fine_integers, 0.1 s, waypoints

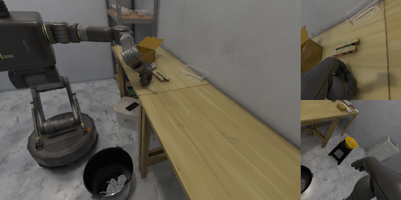R 503 29 1056, 0 0 -100, 100 0 0, 96, tips 15 -12 123, 21 106 124, 4 106 125, -13 107 122, -28 104 102. L 455 562 834, 0 0 -100, 48 -88 0, 0, tips 18 -39 105, 20 -52 106, 6 -45 65, -10 -43 57, -22 -41 52. Camera 1034 240 1240, -68 42 -61, 48 87 6
50294,2945,105570,-22226,-22195,50,9600,1492,-1201,12307,2112,10563,12425,393,10632,12533,-1256,10666,12163,-2816,10434,10224,45458,56150,83430,-30386,-7844,-18,0,1797,-3906,10529,1957,-5158,10590,627,-4466,6457,-969,-4265,5693,-2177,-4104,5218

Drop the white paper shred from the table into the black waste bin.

50320,2977,105594,-22223,-22201,33,9600,1492,-1200,12307,2112,10562,12425,393,10631,12533,-1256,10666,12164,-2816,10434,10224,45514,56115,83861,-30427,-7769,-24,0,1815,-4085,10477,1971,-4957,10583,625,-4377,6462,-978,-4227,5705,-2125,-4060,5252
